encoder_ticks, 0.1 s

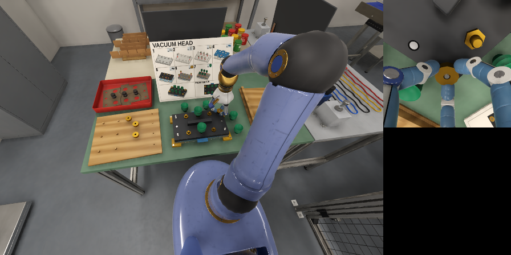R joints 34 18 28 115 -11 49 -9, 453 -69 61, 0 -1 -100, 99 17 0, 23, tips 0 -19 146, 17 8 146, -17 11 146. Torso joints 445. Base. Head -9 57. Camera 9 141 636, 53 -8 -84, -15 -99 0
2433,2255,2364,3354,1919,2609,1940,23,0,-19,146,17,8,146,-17,11,146,445,0,0,2048,1950,2701

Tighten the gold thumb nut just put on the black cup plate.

2375,2245,2294,3355,1946,2603,2238,8,0,-8,141,-2,2,137,-3,0,138,445,0,0,2048,1951,2699
